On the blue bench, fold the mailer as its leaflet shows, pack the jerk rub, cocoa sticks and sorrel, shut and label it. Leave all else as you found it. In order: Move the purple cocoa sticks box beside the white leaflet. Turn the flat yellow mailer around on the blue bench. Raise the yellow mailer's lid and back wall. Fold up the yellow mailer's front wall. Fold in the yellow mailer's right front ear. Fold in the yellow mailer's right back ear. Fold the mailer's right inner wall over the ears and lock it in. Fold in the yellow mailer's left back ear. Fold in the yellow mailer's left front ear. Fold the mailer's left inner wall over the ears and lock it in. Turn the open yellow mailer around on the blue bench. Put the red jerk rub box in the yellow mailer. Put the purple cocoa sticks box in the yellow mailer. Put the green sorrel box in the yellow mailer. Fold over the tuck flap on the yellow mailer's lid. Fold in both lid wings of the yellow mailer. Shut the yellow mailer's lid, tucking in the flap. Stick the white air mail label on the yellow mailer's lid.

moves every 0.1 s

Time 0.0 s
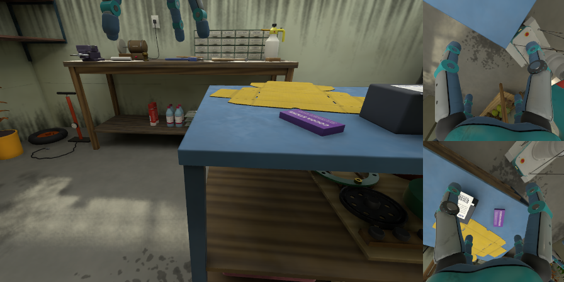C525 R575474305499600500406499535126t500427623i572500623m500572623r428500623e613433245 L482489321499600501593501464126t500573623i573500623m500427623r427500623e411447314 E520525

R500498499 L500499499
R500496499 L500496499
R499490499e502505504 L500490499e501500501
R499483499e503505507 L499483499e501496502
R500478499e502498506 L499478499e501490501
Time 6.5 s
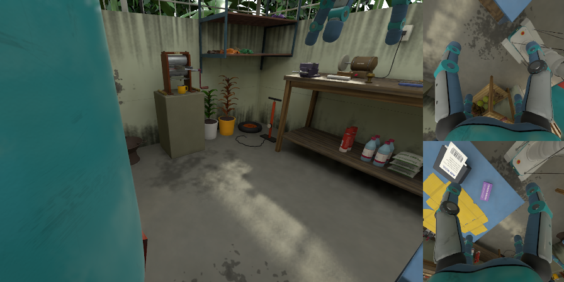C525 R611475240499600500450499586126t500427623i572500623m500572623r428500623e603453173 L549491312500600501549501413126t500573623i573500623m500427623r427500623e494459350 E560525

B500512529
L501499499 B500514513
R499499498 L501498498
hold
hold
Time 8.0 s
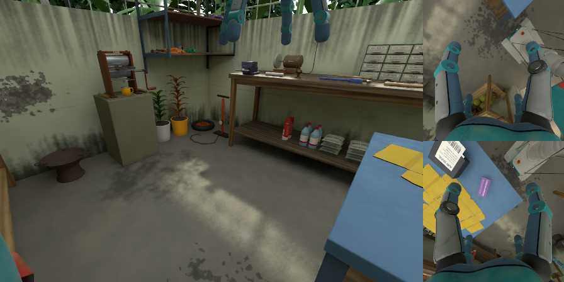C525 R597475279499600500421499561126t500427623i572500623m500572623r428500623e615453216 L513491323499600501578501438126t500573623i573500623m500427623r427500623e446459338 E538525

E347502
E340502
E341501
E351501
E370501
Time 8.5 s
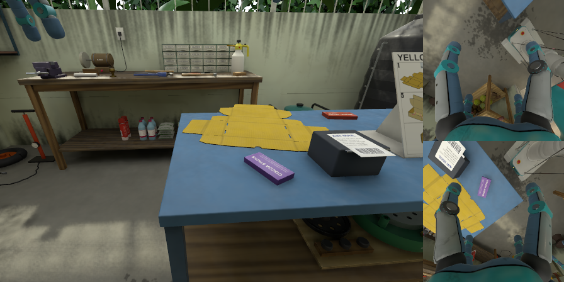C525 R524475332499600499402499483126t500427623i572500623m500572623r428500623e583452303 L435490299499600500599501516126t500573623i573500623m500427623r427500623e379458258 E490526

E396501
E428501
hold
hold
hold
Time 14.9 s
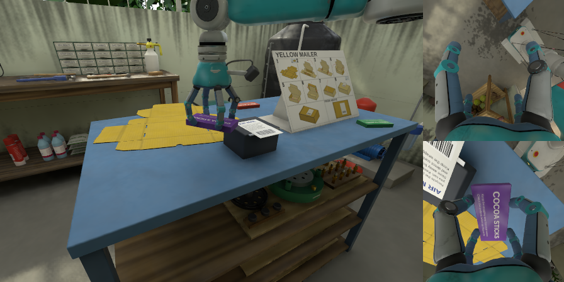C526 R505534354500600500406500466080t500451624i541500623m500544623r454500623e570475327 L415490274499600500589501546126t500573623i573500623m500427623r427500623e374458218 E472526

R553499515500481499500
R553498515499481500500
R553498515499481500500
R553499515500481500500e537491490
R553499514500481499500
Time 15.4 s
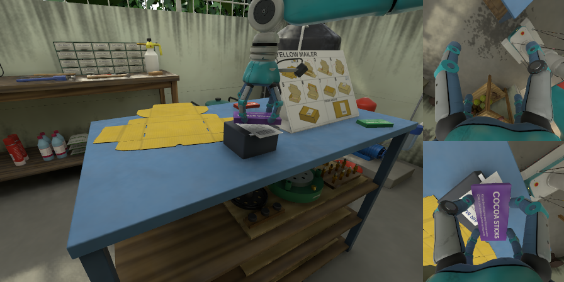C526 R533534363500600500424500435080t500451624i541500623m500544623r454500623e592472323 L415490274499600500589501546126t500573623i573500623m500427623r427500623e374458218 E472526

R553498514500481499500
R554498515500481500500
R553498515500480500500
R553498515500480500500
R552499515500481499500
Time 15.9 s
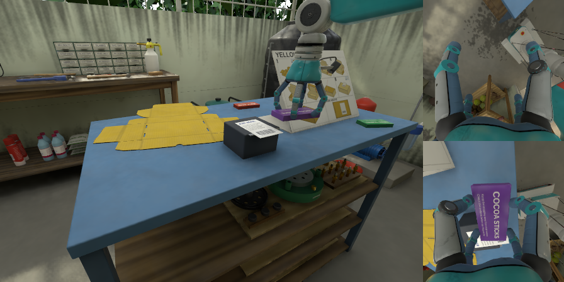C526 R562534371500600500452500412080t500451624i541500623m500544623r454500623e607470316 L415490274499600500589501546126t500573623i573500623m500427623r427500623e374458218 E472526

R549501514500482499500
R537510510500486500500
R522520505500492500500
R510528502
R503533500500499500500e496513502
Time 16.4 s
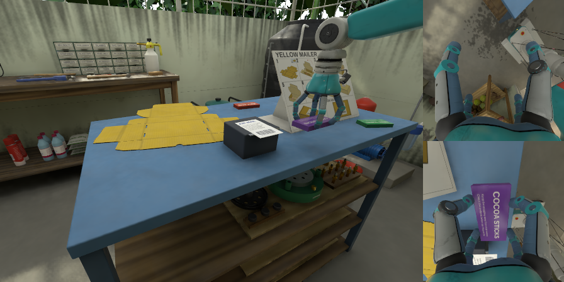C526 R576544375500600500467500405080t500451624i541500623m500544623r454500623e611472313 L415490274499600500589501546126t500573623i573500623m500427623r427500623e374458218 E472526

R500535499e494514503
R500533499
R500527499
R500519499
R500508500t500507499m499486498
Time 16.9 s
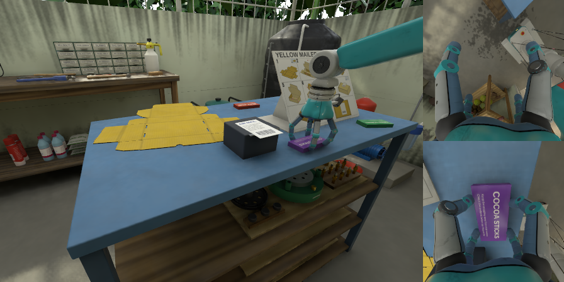C526 R576559375500600500468500405080t500451623i541500623m500544623r454500623e608480315 L415490274499600500589501546126t500573623i573500623m500427623r427500623e374458218 E472526

R500501499m499486498
Rm499486498
Rm499486498
Rt500505500i491500499m499489499r511500499
Rt500502500i497500500m500496500r504500500
Rt500499500i501500500m500501500r499500500
Rt500498500i502500500m500502500r498500500
Rt500497500i503500500m500503500r497500500
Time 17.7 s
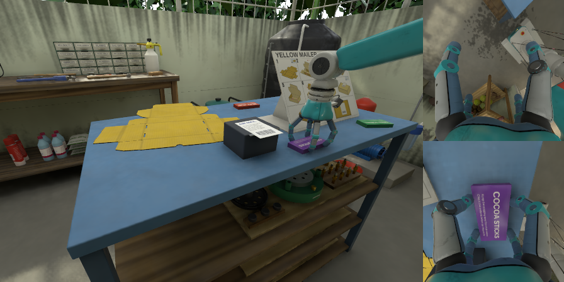C526 R576559375500600500468500405083t500449623i543500623m500546623r452500623e608480315 L415490274499600500589501546126t500573623i573500623m500427623r427500623e374458218 E472526

Rt500496500i504500500m500504500r496500500
Rt500487500i518500500m500515500r487500500
Rt500480500i524500500m500521500r480500500
Ri524500500m500522500r479500500
hold
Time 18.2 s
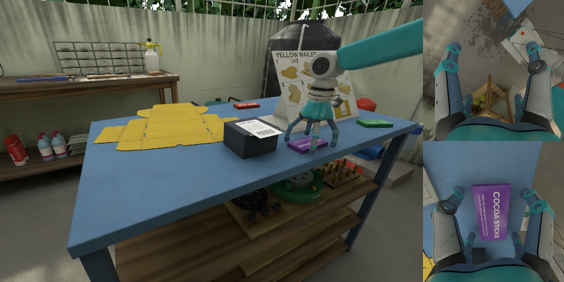C526 R576559375500600500468500405123t500430623i566500624m500566624r433500624e608480315 L415490274499600500589501546126t500573623i573500623m500427623r427500623e374458218 E472526

hold
Rt500499500r499500500
hold
hold
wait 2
R500483500
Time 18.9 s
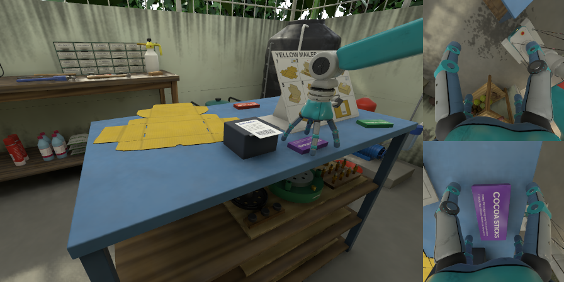C526 R576559375500600500468500405126t500427623i573500623m500573623r427500623e608480315 L415490274499600500589501546126t500573623i573500623m500427623r427500623e374458218 E472526

R500466500
R500458499
R501458499
R501459500
R498461498500501500500
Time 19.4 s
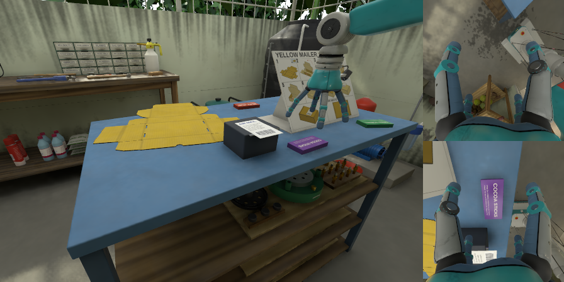C526 R576537375500600500467500405126t500427623i573500623m500573623r427500623e611471313 L415490274499600500589501546126t500573623i573500623m500427623r427500623e374458218 E472526

R487470490500508500500
R475480480500516500500e501487498
R465487473500521500500
R461491470500525500500
R459493469500527501500
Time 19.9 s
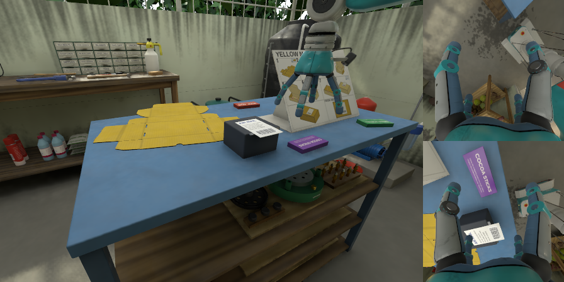C526 R560528363500600500437500422126t500427623i573500623m500573623r427500623e612465313 L415490274499600500589501546126t500573623i573500623m500427623r427500623e374458219 E472526

R458493468500527501500
R458492468500527501500
R458493468500527500500
R458493468500527500500
R458493468500527501500e477501512
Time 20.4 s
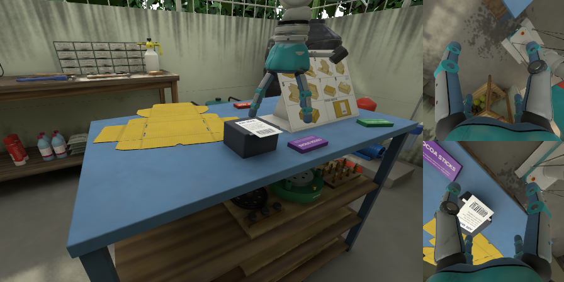C526 R537525346500600500408500461126t500427623i573500623m500573623r427500623e605466317 L415490274499600500589501546126t500573623i573500623m500427623r427500623e374458218 E472526

R459493468500527501500e475499512
R459493468500527500500
R458493468500527500500
R458493468500527501500
R459493468500527501500
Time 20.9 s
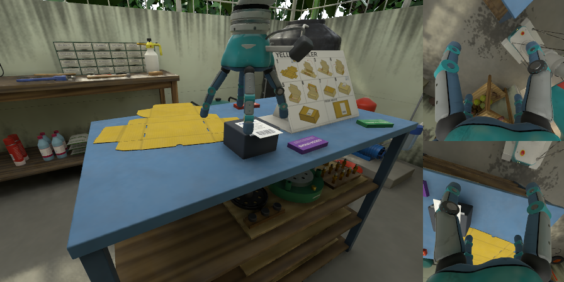C526 R514522329500600500401500510126t500427623i573500623m500573623r427500623e589467324 L415490274499600500589501546126t500573623i573500623m500427623r427500623e374458218 E472526

R462493470500526501500
R477495481500516500500
R492498493500506500500
hold
hold
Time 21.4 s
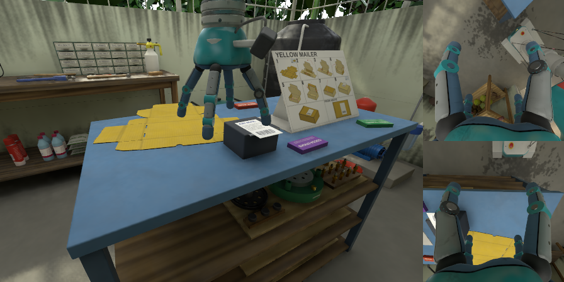C526 R506521322500600500404500529126t500427623i573500623m500573623r427500623e578468326 L415490274499600500589501546126t500573623i573500623m500427623r427500623e374458218 E472526

hold
Le500489496
R501498499 Le501478493
Le502472491
Le503474492
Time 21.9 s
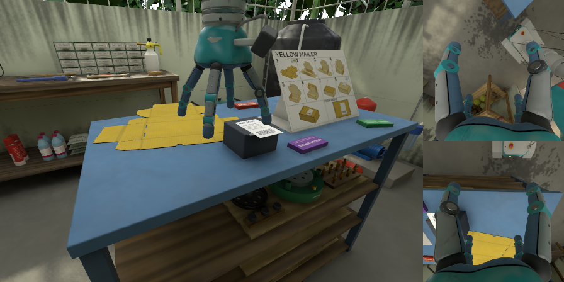C526 R506521322500600500404500529126t500427623i573500623m500573623r427500623e578468326 L415490274499600500589501546126t500573623i573500623m500427623r427500623e375450216 E472526

Le504475493
Le505476493
Le507475494
Le508476495
Le508478495
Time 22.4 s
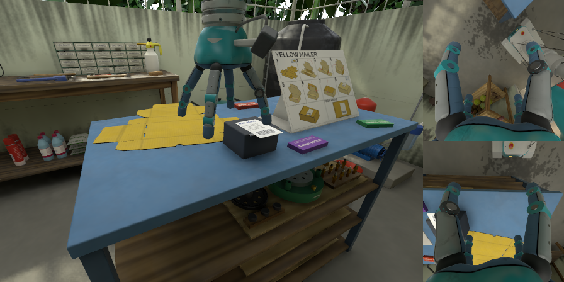C526 R506521322500600500404500529126t500427623i573500623m500573623r427500623e578468326 L415490274499600500589501546126t500573623i573500623m500427623r427500623e378437212 E472526

hold
hold
hold
hold
B500500504
B499500510
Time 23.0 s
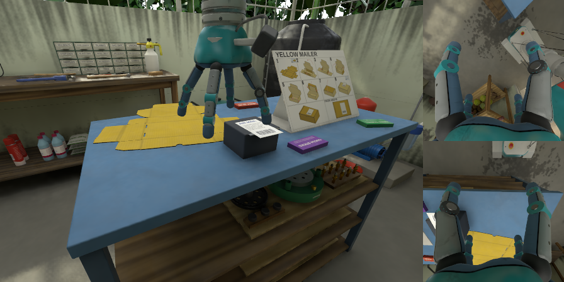C526 R506521322500600500404500529126t500427623i573500623m500573623r427500623e578468326 L415490274499600500589501546126t500573623i573500623m500427623r427500623e379434212 E472526

B498500520
B498500529
B497501537
R499499500 L499499499 B496503543
B496504551
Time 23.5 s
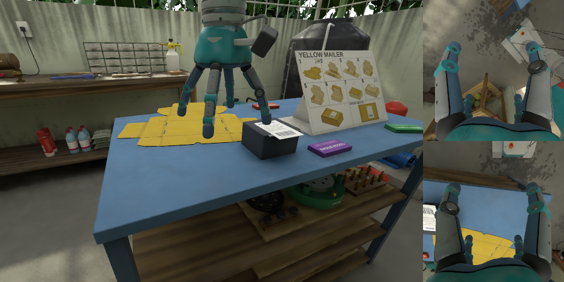C526 R506521322500600500404500529126t500427623i573500623m500573623r427500623e578468326 L415490274499600500589501546126t500573623i573500623m500427623r427500623e379434212 E472526

R499499500 B495505558
B494507564
B494509571
L500499499 B494511578
R499499500 B494513584
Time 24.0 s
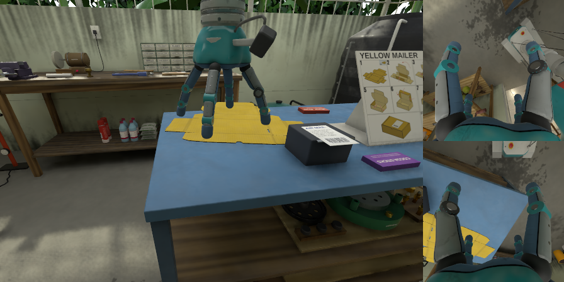C526 R505521322500600500404500529126t500427623i573500623m500573623r427500623e578468326 L415490274499600500589501546126t500573623i573500623m500427623r427500623e379434211 E472526

B494515589
B495517592
R500499499 B496520596
L499499500 B497522596
B497524593
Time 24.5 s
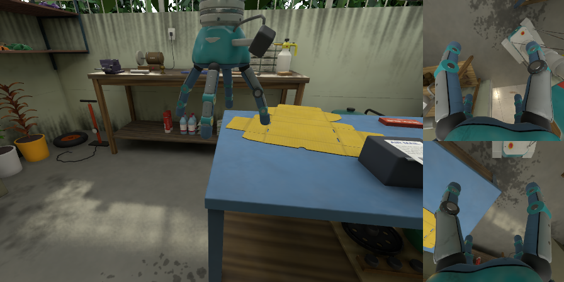C526 R505521322500600500404500529126t500427623i573500623m500573623r427500623e578468326 L415490274499600500589501546126t500573623i573500623m500427623r427500623e379434211 E472526

L500499499 B497527588
B496530583
B496533579
B496535578
B496538573
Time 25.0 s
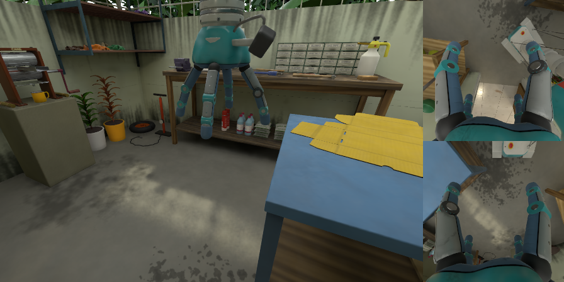C526 R505521322500600500404500529126t500427623i573500623m500573623r427500623e574468328 L415490274499600500589501546126t500573623i573500623m500427623r427500623e379434207 E472526

B497541562
B497543554
L500499501 B497545542
Le502496501 B496547534
B496548535
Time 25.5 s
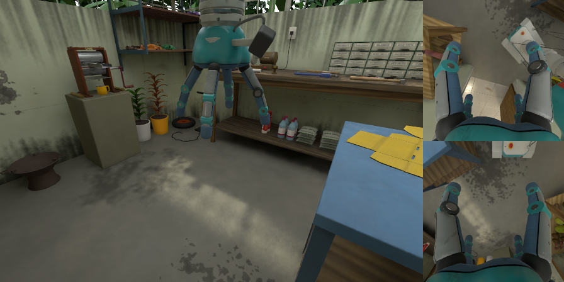C526 R505521322500600500404500529126t500427623i573500623m500573623r427500623e578468326 L415490274499600500589501546126t500573623i573500623m500427623r427500623e379434211 E472526

B496550533
B497551521
B498552506
R503499500
L501497498
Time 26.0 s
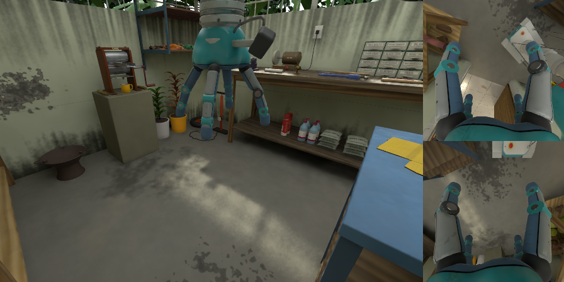C526 R505521322500600500404500529126t500427623i573500623m500573623r427500623e578468326 L415490274499600500589501546126t500573623i573500623m500427623r427500623e379433211 E472526

hold
hold
hold
hold
hold
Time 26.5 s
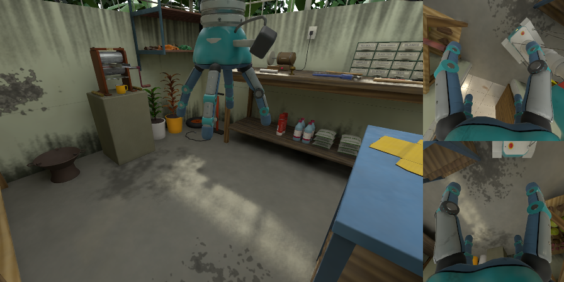C526 R505521322500600500404500529126t500427623i573500623m500573623r427500623e578468326 L415490274499600500589501546126t500573623i573500623m500427623r427500623e379433211 E472526

hold
L501499499
hold
B501500499
B504500497
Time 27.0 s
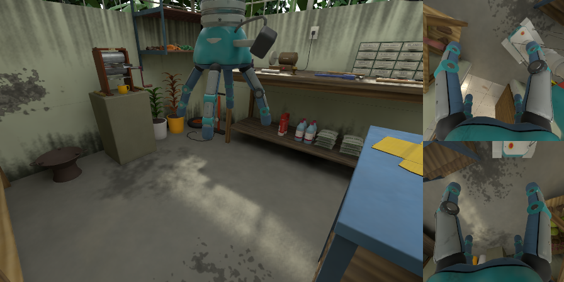C526 R505521322500600500404500529126t500427623i573500623m500573623r427500623e578469327 L415490274499600500589501546126t500573623i573500623m500427623r427500623e379433212 E472526

B509500498
B513500495
B518500477
R502499500 B524500470
B530499467
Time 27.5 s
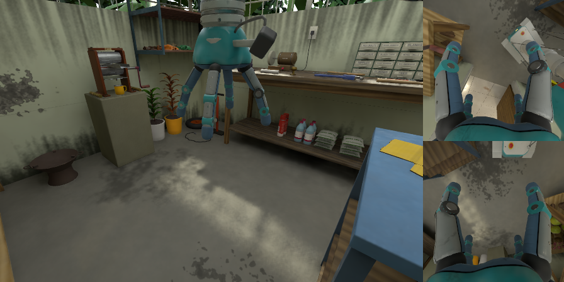C526 R505521322500600500404500529126t500427623i573500623m500573623r427500623e578468326 L415490274499600500589501546126t500573623i573500623m500427623r427500623e379433211 E472526

L499499500 B536497463
B542496462
B547495464
B552494465
R500499500 B556493467
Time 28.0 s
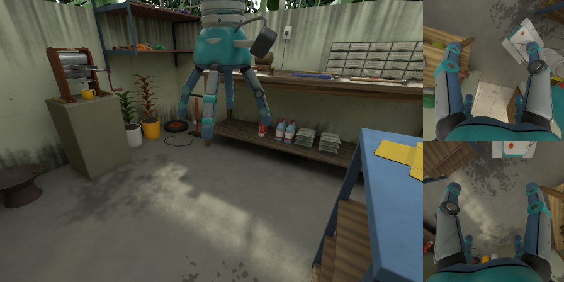C526 R506521322500600500404500529126t500427623i573500623m500573623r427500623e578469326 L415490274499600500589501546126t500573623i573500623m500427623r427500623e379433212 E472526

B560492471
B563491474
B566491476
B568490479
B570490478
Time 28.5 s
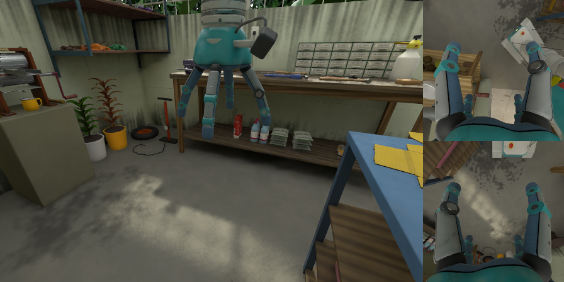C526 R506521322500600500404500529126t500427623i573500623m500573623r427500623e578469326 L415490274499600500589501546126t500573623i573500623m500427623r427500623e379433212 E472526

B573489477
B575489477
B577489476
B578488476
B577488476
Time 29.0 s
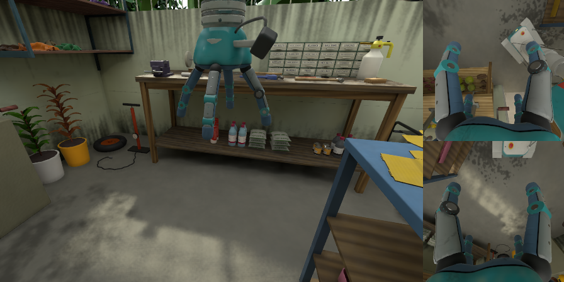C526 R506521322500600500404500529126t500427623i573500623m500573623r427500623e578469326 L415490274499600500589501546126t500573623i573500623m500427623r427500623e379433212 E472526

B576488477
B575487477
B574487478
B571486479
B568486481
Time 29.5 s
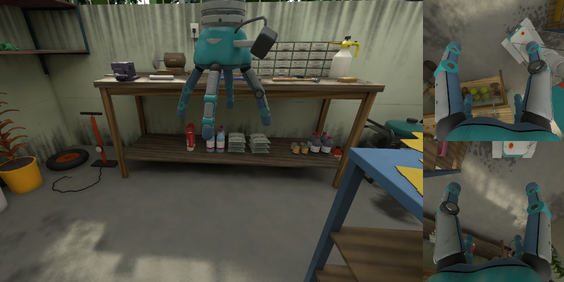C526 R506521322500600500404500529126t500427623i573500623m500573623r427500623e578468326 L415490274499600500589501546126t500573623i573500623m500427623r427500623e379433211 E472526

R500498499 L501498498 B566485483
B563485485
B559485487
B555484489
B550484492
